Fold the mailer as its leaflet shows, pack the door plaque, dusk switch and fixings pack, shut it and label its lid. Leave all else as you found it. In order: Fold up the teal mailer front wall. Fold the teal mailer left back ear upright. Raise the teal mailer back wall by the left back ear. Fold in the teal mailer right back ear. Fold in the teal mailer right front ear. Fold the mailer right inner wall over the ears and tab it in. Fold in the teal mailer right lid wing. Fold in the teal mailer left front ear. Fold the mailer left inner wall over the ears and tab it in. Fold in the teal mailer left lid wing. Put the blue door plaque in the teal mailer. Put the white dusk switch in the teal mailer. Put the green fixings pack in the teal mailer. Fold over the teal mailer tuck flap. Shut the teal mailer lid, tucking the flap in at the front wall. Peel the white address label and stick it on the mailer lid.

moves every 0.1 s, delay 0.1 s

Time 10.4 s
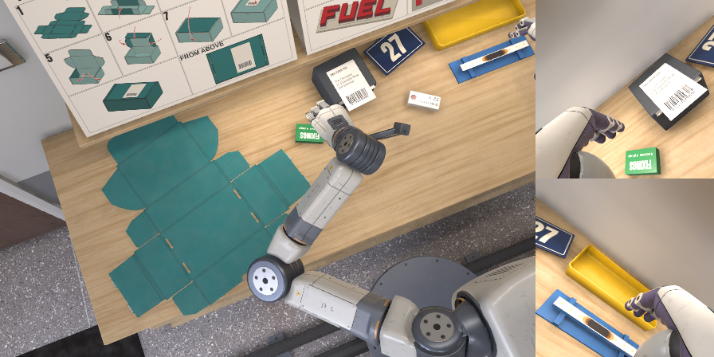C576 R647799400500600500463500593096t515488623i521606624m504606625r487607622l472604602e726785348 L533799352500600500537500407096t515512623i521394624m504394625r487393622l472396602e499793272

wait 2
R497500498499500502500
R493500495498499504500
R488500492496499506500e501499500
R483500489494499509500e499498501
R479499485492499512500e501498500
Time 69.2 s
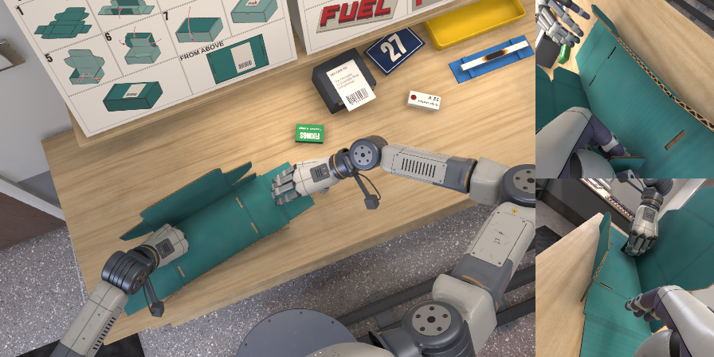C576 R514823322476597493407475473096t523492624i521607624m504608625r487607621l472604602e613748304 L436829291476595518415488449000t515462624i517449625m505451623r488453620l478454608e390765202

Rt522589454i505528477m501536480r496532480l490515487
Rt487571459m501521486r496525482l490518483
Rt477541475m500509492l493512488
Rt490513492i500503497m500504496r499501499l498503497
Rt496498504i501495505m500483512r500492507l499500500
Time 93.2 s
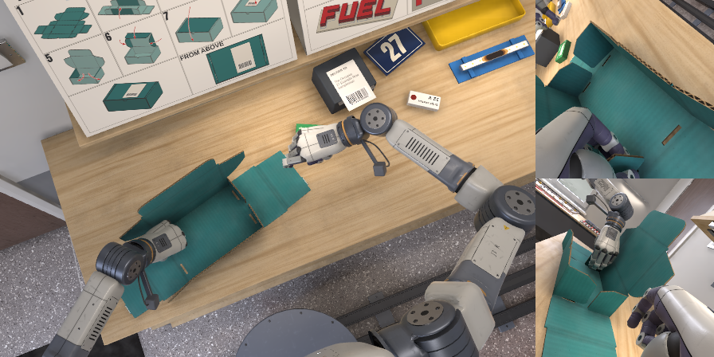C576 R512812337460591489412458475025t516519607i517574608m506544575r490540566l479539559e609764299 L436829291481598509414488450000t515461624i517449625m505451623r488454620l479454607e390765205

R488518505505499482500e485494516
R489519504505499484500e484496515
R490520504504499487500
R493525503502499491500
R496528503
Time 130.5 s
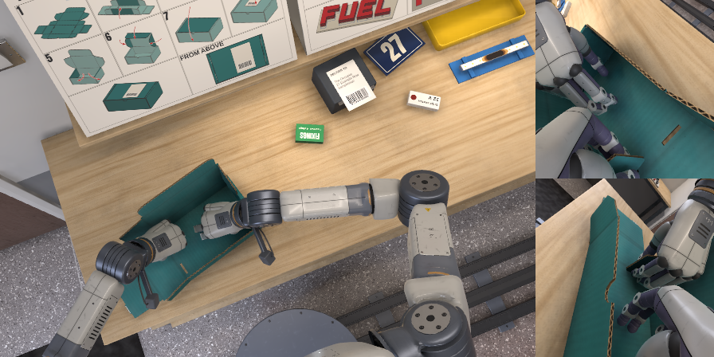C576 R467828304496598518403500476050t515514624i524579625m506580625r490540566l479539559e573775309 L436829292481598509414488450000t515462624i517449625m505451622r488454620l480454607e390765205

R498509502
R499512502
R500514503i501502501
R500514503i501503501
Rt501501500i501504501
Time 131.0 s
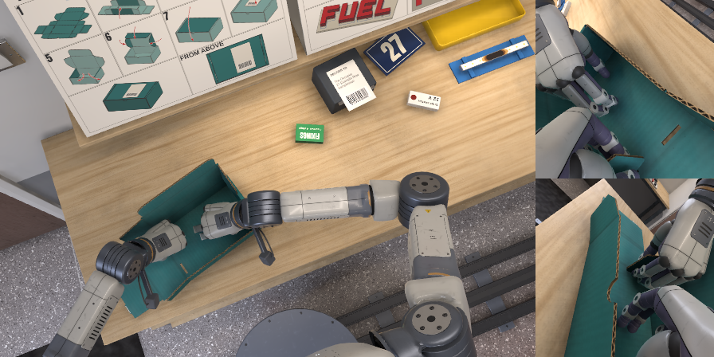C576 R466829304494598518403499476049t514513624i523577624m506580625r490540566l479539559e573775308 L436829292481598509414488450000t515462624i517449625m505451622r488454620l480454607e390765206

Ri501505502
hold
Rt501502500i501506502
R501515503i502507501 L496517497t502480492i503512495m500502499l496499501
R500516503i502508501 L496513497497499499500t501494498i501503499m500501500l499500500
R500517503t502503500i502509501 L497507497498500499500t500501500i499499500m500499500r500499500l500499500
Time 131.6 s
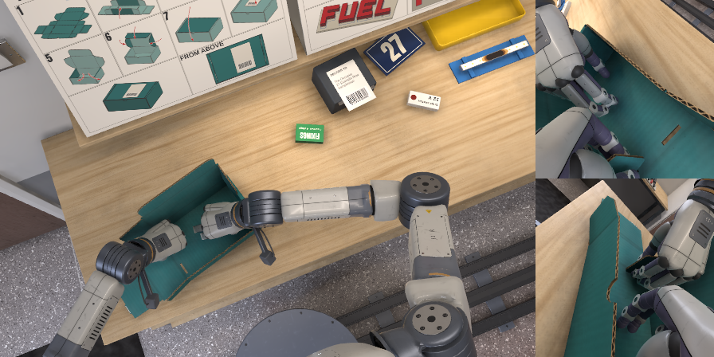C576 R466829303493598517403497475049t514513624i523576625m506580625r490540566l479539559e573775308 L436829292481598509414488450000t515462624i517449625m505451623r488454620l480453607e390765205

L498502497499500500500t499503500i498497500m500497500r500496500l501499499
Ri502511501 L498498498500500500500t500504500i498493500m500494500r499493501l500494500
R501516503t501504500 L498497500t500517500i499480500m500483502r499480502l495475502
Rt501505500i502512501 L498495501t500515500i501483501m500486502r500478501l494475502
Ri502513501 L498486499t500510500i502487500m500490501r499482501
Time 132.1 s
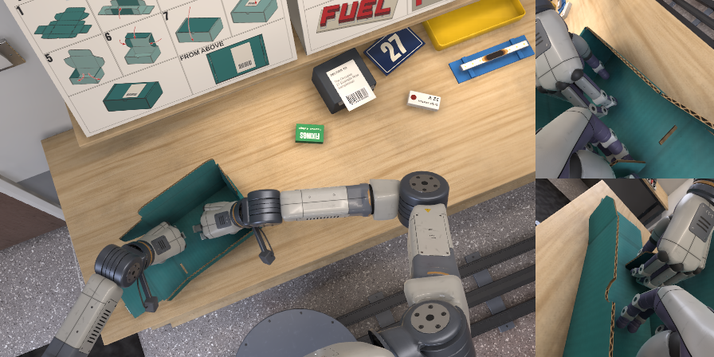C576 R466829304493598517403498475050t515513624i524575625m506580625r490540566l479539559e573775308 L436828290481598509414488450012t515469624i516442625m505443623r487445621l478445608e389764204

R501516502i501514501 L498474497t500502500i503494500m500494500r500492499l497492500
Rt501505500 L497466496m500495500
Ri501515500 L496467493i502498500
Rt501505500 L492473489i502500500
Rt501505500i501516500 L488481483
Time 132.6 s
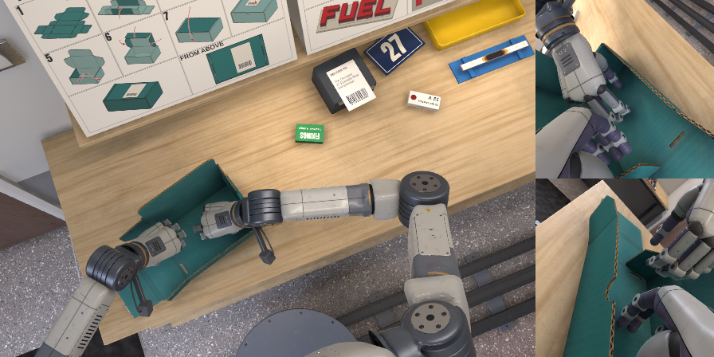C576 R466829304494598517403498475049t515513624i524576625m506580625r490540566l479539559e573775308 L435815288481598510414488450035t515479624i519428625m505429625r487427621l473426609e386759201

L483489477i501500500
Ri501516501 L481495472
L479497470
L481498473
Ri502517500 L487499484
